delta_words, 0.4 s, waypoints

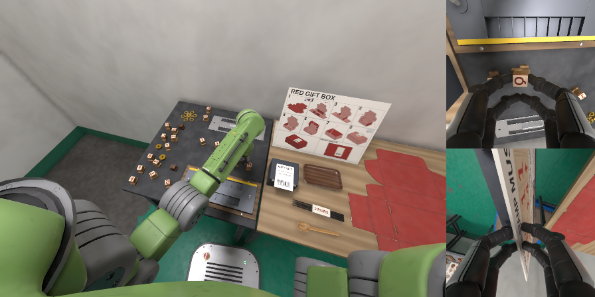R 655 442 -214, 34 93 -15, 0 16 99, 0, tips 18 -7 145, 18 7 146, -18 7 146, -18 -6 146. L 60 644 401, -9 99 11, -94 -12 33, 18, tips 19 16 147, 18 -18 147, -18 -6 143, -18 6 143. Base. Head 8 55. Camera 1559, 0 82 57, 100 0 0

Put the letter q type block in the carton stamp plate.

R left 1 up 2 tipaway 0 open 1t500523486i501464475m501465477r501537471 L left 5 up 3 near 90 tipaway 10 ccw 47 tipright 2 close 15t500486494i500523491m500510495r500491495 B500500500
